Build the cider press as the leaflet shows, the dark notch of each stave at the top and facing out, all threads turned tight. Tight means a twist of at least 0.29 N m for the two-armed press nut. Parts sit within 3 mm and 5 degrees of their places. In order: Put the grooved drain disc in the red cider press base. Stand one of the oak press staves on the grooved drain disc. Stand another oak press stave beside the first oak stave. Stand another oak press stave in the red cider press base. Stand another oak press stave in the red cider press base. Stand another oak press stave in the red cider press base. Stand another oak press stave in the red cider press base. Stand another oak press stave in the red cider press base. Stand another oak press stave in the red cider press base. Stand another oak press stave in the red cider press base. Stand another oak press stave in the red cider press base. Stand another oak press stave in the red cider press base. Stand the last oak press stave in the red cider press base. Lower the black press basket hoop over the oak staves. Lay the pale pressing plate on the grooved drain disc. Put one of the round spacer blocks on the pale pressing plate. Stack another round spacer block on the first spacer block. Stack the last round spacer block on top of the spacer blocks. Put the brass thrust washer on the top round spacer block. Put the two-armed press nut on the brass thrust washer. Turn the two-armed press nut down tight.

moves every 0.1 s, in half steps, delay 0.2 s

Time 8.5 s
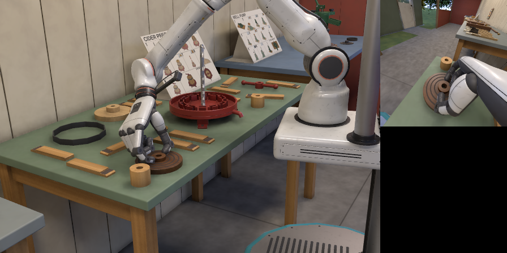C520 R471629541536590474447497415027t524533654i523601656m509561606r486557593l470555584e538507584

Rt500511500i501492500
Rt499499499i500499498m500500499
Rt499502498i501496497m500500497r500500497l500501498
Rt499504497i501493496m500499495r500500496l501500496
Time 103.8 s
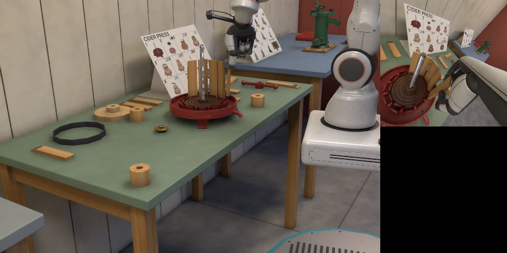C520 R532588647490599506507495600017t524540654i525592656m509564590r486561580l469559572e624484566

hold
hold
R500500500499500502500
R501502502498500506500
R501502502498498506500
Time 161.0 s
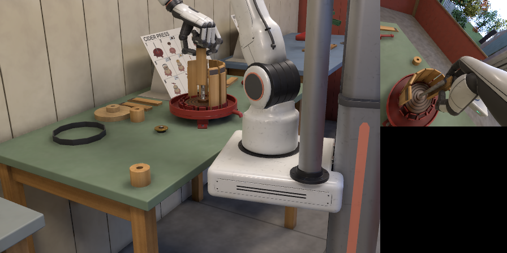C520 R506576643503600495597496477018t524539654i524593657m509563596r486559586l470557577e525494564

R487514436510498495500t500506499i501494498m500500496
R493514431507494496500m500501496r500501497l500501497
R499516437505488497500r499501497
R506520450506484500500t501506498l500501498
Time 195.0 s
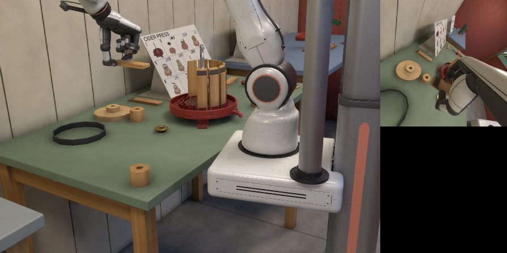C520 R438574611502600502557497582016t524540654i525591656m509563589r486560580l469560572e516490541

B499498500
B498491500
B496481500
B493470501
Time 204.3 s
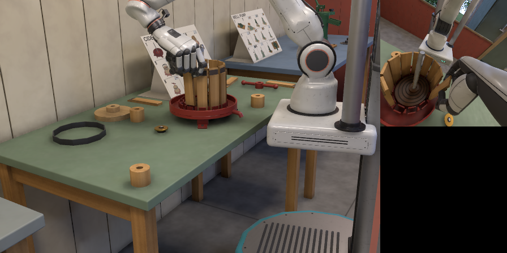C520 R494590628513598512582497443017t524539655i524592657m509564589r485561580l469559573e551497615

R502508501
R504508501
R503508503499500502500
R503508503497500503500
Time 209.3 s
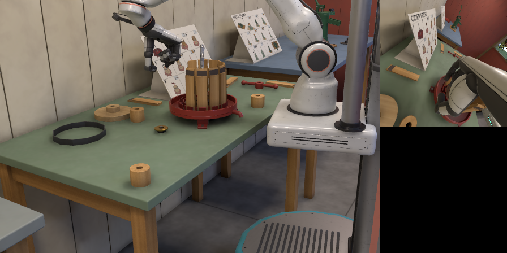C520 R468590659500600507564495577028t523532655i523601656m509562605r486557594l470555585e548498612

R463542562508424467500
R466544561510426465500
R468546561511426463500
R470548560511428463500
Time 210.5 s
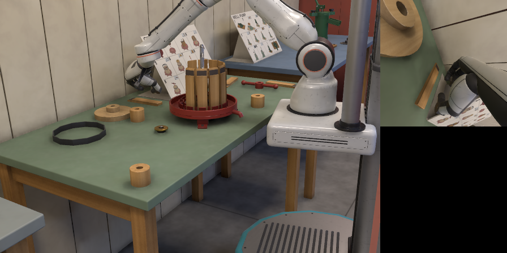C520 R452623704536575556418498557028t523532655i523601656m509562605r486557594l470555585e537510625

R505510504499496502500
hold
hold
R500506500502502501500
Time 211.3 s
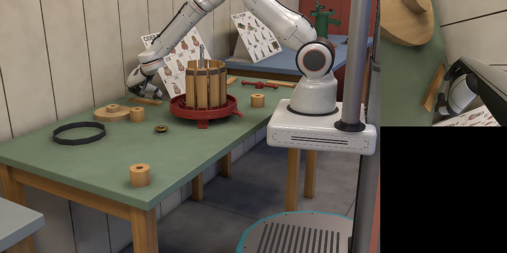C520 R452630706534574558416498554028t523532655i523601656m509562605r486557594l470555585e535513628

R489500480
R490498478
R488498478
R488498478
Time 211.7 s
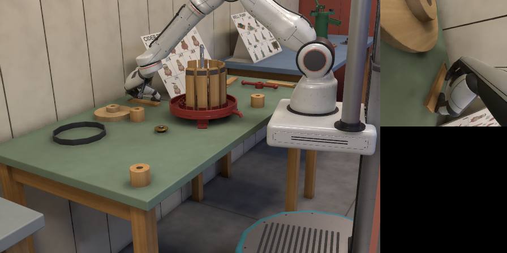C520 R450631703534574558416497554028t523532655i523601656m509562605r486557594l470555585e533515627

R488498478
hold
R499500496
hold
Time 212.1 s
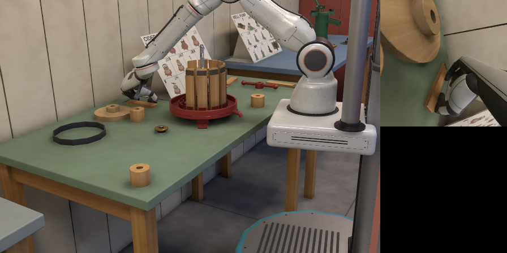C520 R447631699534574558416497553028t523532655i523601656m509562605r486557594l470555585e532516625

hold
R505482506
R507462510
R507444512499504504500
R501438511498512508500
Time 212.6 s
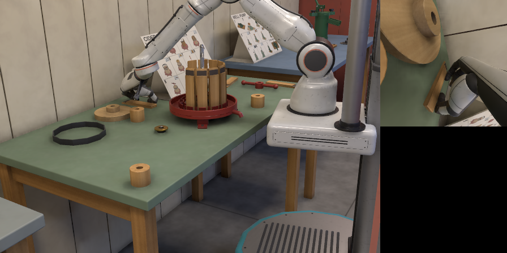C520 R447630699534574558416498553028t523532655i523601656m509562605r486557594l470555585e532515625

R492446506498526514500
R482460499498542520500
R473476492498556529500
R468484487496566534500
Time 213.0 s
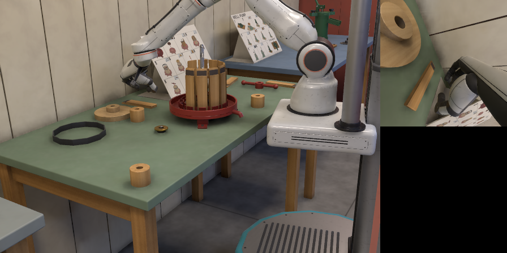C520 R447618700535577554421493561028t523532655i523601656m509562605r486557594l470555585e536511624

R473492486495572538500
R479498488493572540500
R482502491493572540500
R485506494493572540500
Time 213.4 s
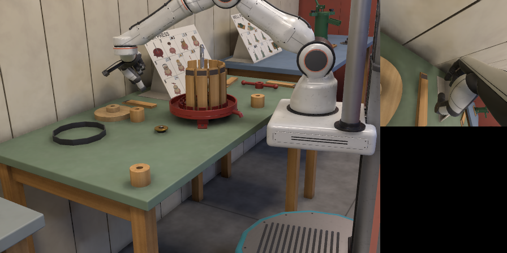C520 R440615697534588534462480590028t523532655i523601656m509562605r486557594l470555585e527521624

R489512495491572539500
R494520498487568538500
R501530502489558530500
R505540506489546522500
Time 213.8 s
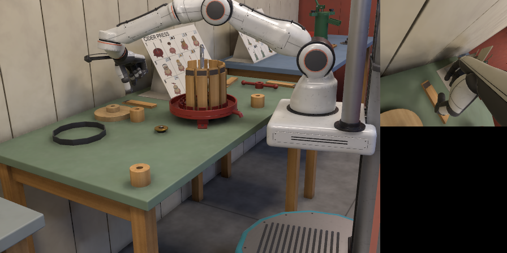C520 R436617694518598513520483596028t523532655i523601656m509562605r486557594l470555585e520535626

R506546502492528512500
R506540502496512505500
R504524501499504502500
hold
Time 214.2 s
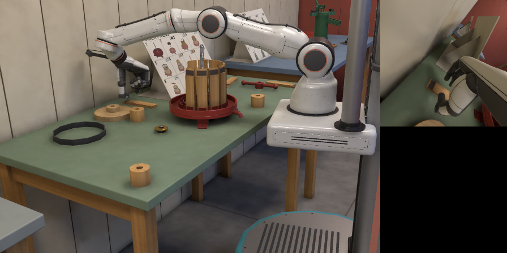C520 R435625694503600503554496584028t523532655i523601656m509562605r486557594l470555585e517545631

hold
hold
R502500499
R501508498
R498514499500502500500
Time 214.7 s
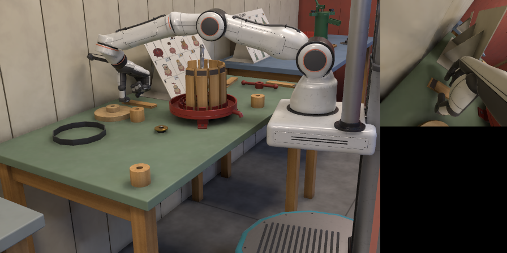C520 R435629694502600503555497583028t523532655i523601656m509562605r486557594l470555585e516547631

R498518499
R500516500
R502510501
R504506501
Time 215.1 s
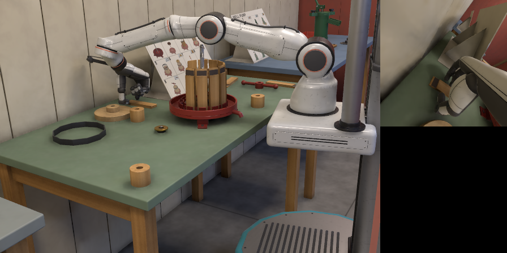C520 R434632694502600502556497583028t523532655i523601656m509562605r486557594l470555585e516550631

R502504499
R502504499
R502506499
Rt501504500i500497500
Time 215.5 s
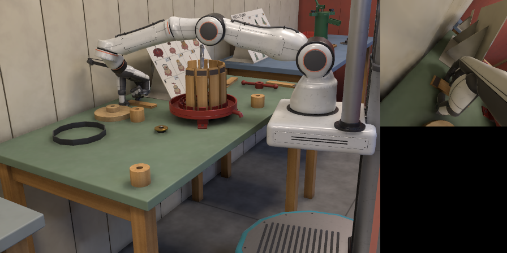C520 R434633694502600503556497583027t523533654i523601656m509562605r486557594l470555585e515550631

Rt501510500i501492500
R504506501500500500500t501513501i501489501
Ri501489501
Rt500495500i500499500
Rt500500497i501496497m500500498r500500498l500501498
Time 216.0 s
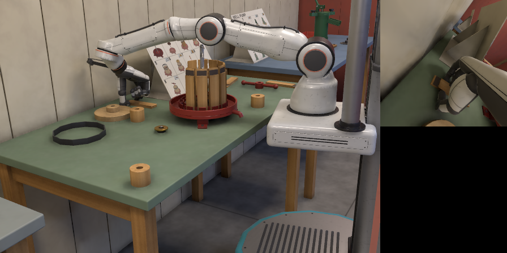C520 R434634694502600503556497583019t524538654i524596656m509562605r486557594l470555585e515550631

Rt501507496i502491495m500499495r500500496l501500496
Rt501513495i502487494r500500496l501501496
Ri502489496m500500495r500500496l501501496
Rt502515496i502486496m500500495r500500496l501501496
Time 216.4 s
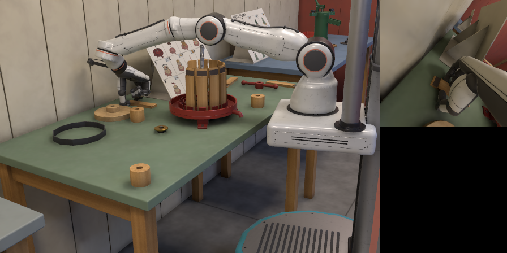C520 R434634694501600503556497583017t524539653i524593655m509562604r486557593l470556584e516550631

Rr500500496
Rm500500496r500501496l500501497
Rm500500496r500501496l500501497
R502502499
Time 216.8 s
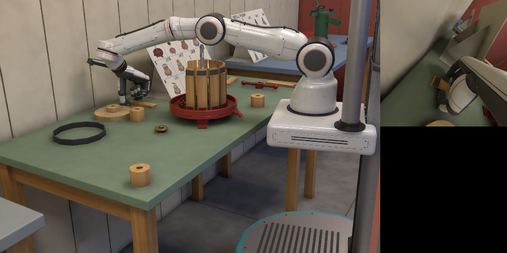C520 R434634694501600503556497583015t524540653i525592655m509561597r486557587l470557578e516550631

R502484499501496498500m500501496r499501496l500501497
R501464496503486497500
R496446493506470493500
R495444488509454490500i503486494m500502498r500502498l500501498
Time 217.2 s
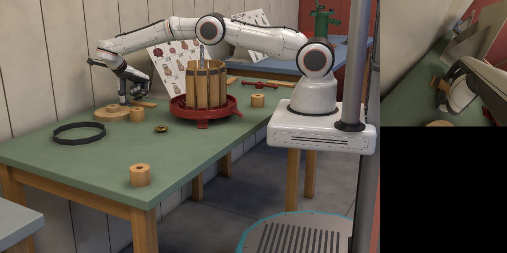C520 R434633694502600503555497583015t524540654i524592656m509561593r486558583l470558575e516549631

R496450486512444489500
R497456482511436491500
R497460480510432493500
R502460480510430495500
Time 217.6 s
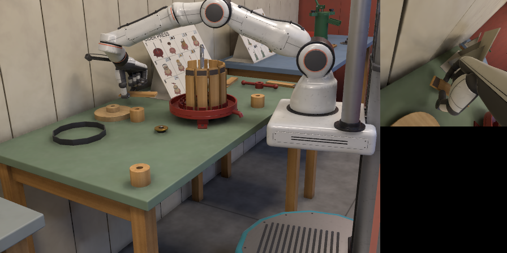C520 R433622693507599510526488596016t524540654i525592656m509564589r486560580l469559572e521533626

R504462478509430498500
R509462478506430502500
R514462475505430504500
R517462476503432505500
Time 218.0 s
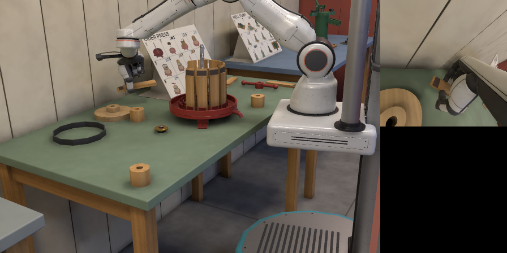C520 R433615690506598520480482596016t524540654i525592656m509564589r486560580l469560572e534513622

R521464477500436506500
R525462478500438508500
R529460477498440508500
R534460476498440506500
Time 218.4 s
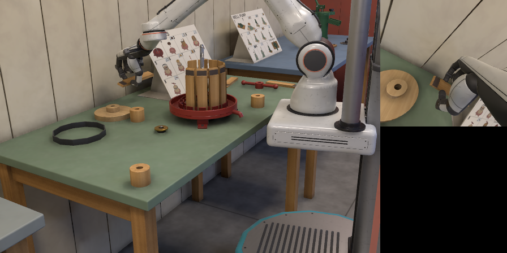C520 R435607684491597524431477569016t524540654i525592656m509564589r486560580l469560572e551498622

R538458476498440508500
R543460473496442507500
R548458472496444505500
R550460471497444503500
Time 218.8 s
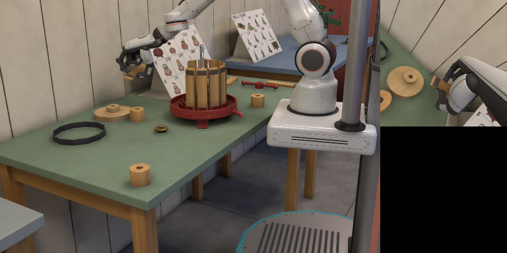C520 R440598678478596518409473532016t524540654i525592656m509564589r486560580l469560572e565491622

R555456470498442501500
R558454471498442499500
R560452472498442499500
R564448473501438498500
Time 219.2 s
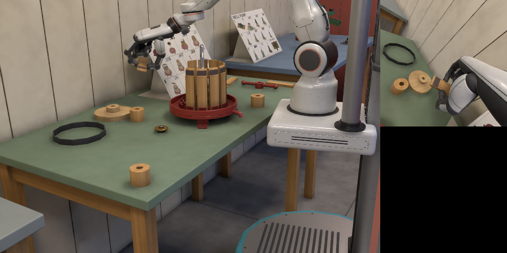C520 R450589670469595507405470491016t524540654i525592656m509564589r486560580l469560572e574488622

R566448473504438495500
R571448471506436493500
R573448469507432492500
R575448472509430490500
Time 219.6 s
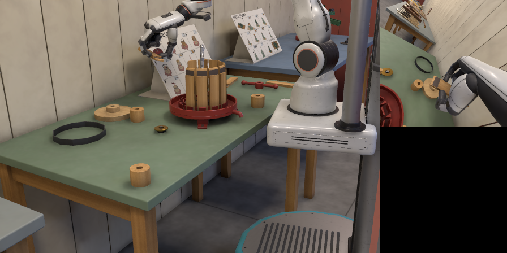C520 R463578663469595496418471450016t524540654i525592656m509564589r486560580l469560572e578487623

R575452472512430489500
R577454470512426489500
R579458471512422487500
R581464471515420485500
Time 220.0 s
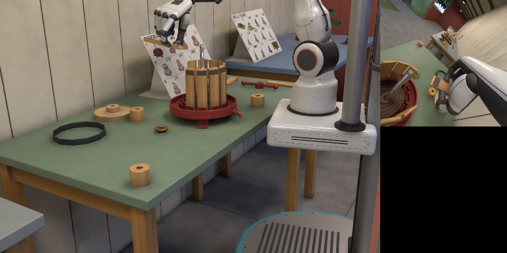C520 R480567655477597492453481414016t524540654i525592656m509564589r486560580l469560572e579487624

R572478475513426485500t503515495r499501499
R562492480511434484500
R543512488506452487500
R523524494502474492500
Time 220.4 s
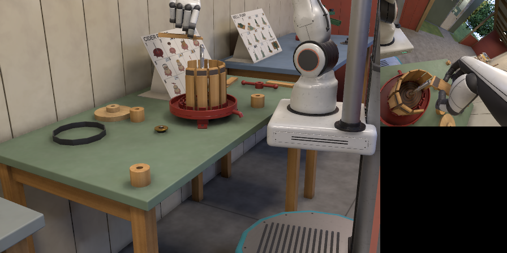C520 R497560649489599494506495400016t524540654i525592656m509564589r486560579l469560572e577487622

R511520499500488494500
hold
hold
hold
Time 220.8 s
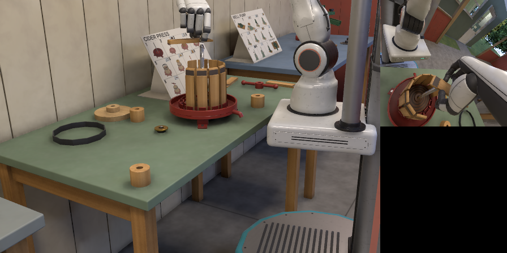C520 R504564647496600496530497405016t525540654i525592656m509564589r485561579l469560572e575488621

R498508499500502500500t502513495i501487494
R496516501t502512496i501489495
R498518499t501511497i501490496
R500512500499502502500t501510497
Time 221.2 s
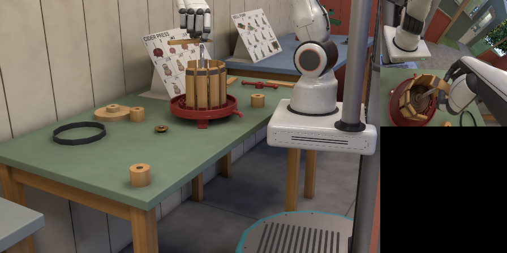C520 R503564647496600496530497405016t525540654i525592656m509564589r485561579l469560572e574488622

R502508499t500509497i501491497
Ri501492497
hold
R502504501t501509498
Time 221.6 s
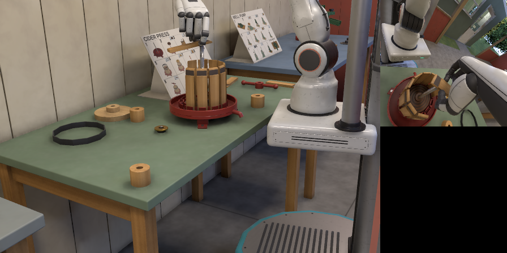C520 R503567647496600495529497404016t525540654i525591656m509564589r485561579l469560572e574488622

Rt501507498i501494498
Rt501505499i501495499
Rt500504499i500496499
R502502501t500503499i500497499
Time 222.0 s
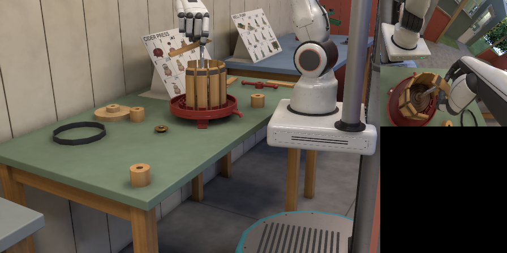C520 R502567647496600495529497404017t525540654i525592656m509564589r485561579l469560572e574488622

R502502501l501500501
R501506498t500502500i500498500m500500501r500500501
R501508498m500499502r500500502l501499502
R500514500m500499503r500499503l501499503
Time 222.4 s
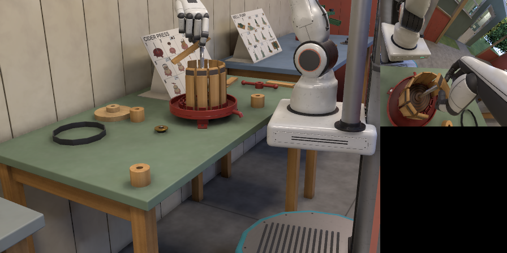C520 R502568647496600495529497404017t525539654i524592656m509564589r485561579l469560572e574488623

R500518500i500498499m500499503r500499503l501499503
R501520498m500500503l501499502
R501518498m500500503r500499502l501499502
R501516498
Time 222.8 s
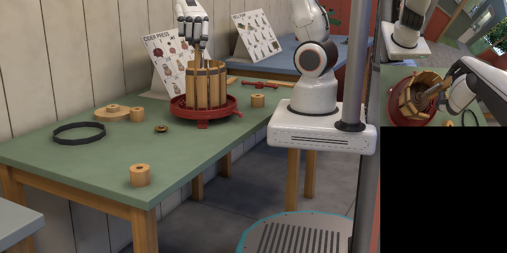C520 R502571647496600495529497404017t525539655i524593657m509563592r486560582l469559575e573489623

R502514501
Rm500499501r500500501
R502500501t500502499l501500501
R502498499
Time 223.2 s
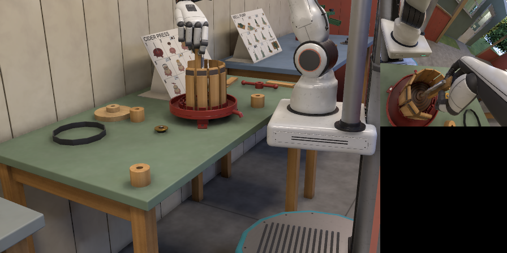C520 R502575647496600495529497404017t525539655i524593657m509563595r486559585l470558576e572489623

Rm500500501
R499500498t500503499i500497499
R483504493501498496500t501505498i501495498m500501499r500500499l500500499
R466508488504498493500t501506498i501494498m500501496r500501497l500501497
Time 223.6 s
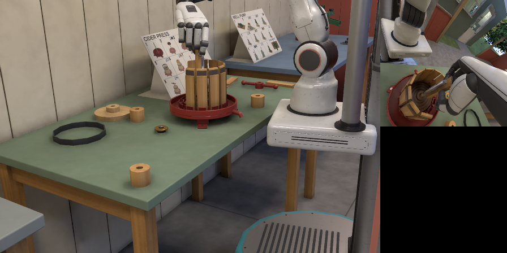C520 R502576647496600495529497404017t525539655i524593657m509562596r486559585l470557577e572489623

R451514484505498489500r500501496
R443516479506496487500t500506499i501494498m500500496r500501496l500501497
R443518475505492491500m500501497r500501497l500501498
R450518471504486495500m500501497
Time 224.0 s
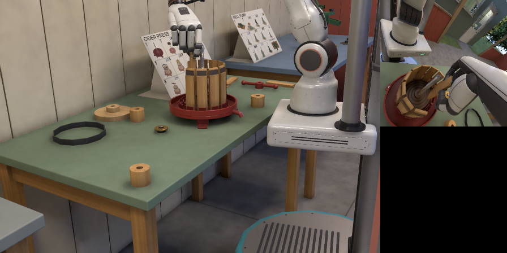C520 R495577645501600497530497405017t525540654i524592656m509563593r486560583l469558575e565492625

R465522471504484495500
R477526472504484495500
R490530483504488493500
R500532492504492493500
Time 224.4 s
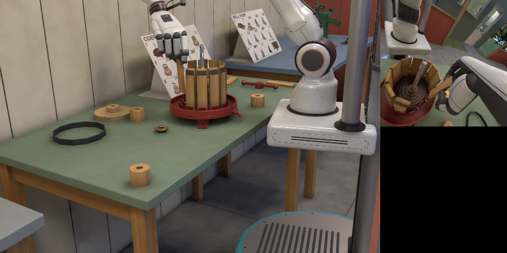C520 R485581640508600500537497407017t525540655i524592656m509564590r486560580l469559573e553498626

R506530500504496493500
R510524503504500495500
R508514502
R504504501500500500500
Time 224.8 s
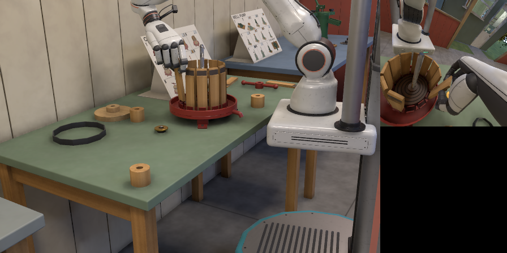C520 R484589637515599505544498410017t525540655i524592656m509564589r486560580l469559573e548501625

hold
R502498501
hold
R502498501499502502500
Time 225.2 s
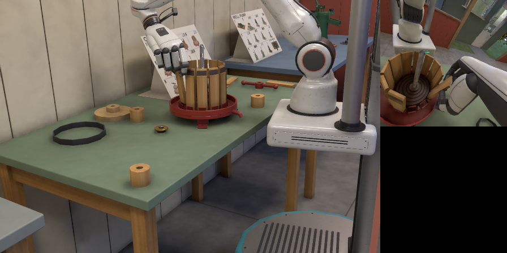C520 R484591637516599505544498410017t525540655i524592656m509564589r486560580l469559573e547502625

R502498501501502504500
R504502501
R504506501499500502500
R502508501
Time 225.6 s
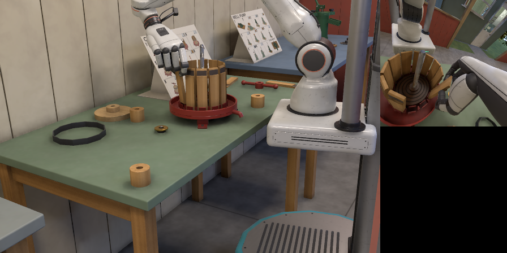C520 R484591637515599505543498410017t525540655i524592656m509564589r486560580l469559573e548501625

R504508501499500502500
R504508499499500504500
R504506501499500504500
R504502501
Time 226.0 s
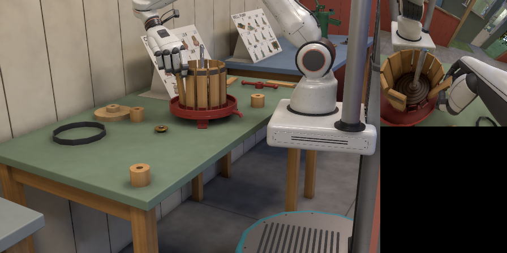C520 R484593637514599505543499410017t525540655i524592656m509564589r486560580l469559573e548501625

R504500501
hold
hold
R502500501t500503499i500497499
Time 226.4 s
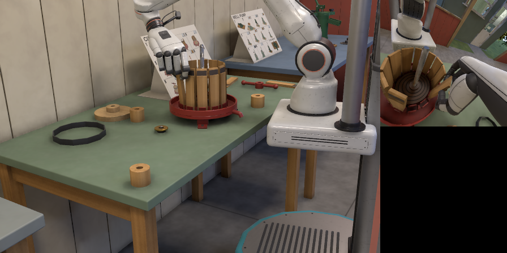C520 R485594638512599505543499410017t525540655i524592656m509564589r486560580l469559573e549501625

R502502499t499500500i500499500
R502502499t500499500i500501500
R500502500t500498500i500502500
R498500499t500498500i500502500
R499500498t500497500i500503500
